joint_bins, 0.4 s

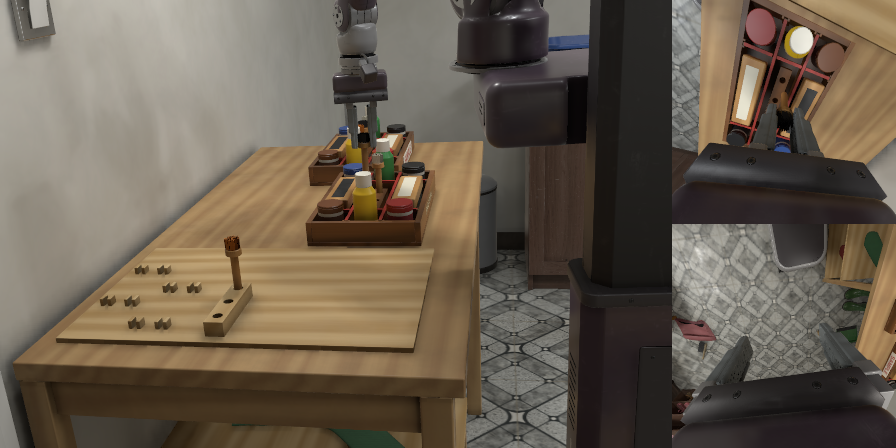R joints -7 -16 30 118 0 48 7, 312 -159 354, 0 0 -100, 0 100 0, 94. L joints 34 34 24 100 -1 23 -29, 368 399 159, -2 0 -100, -7 100 0, 22. Torso joints 811. Base. Camera -994 297 480, 94 11 -33, 9 -99 -8

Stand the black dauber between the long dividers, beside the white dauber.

128 128 128 128 128 128 128 255 115 145 126 111 127 131 142 1 128 128 128 128
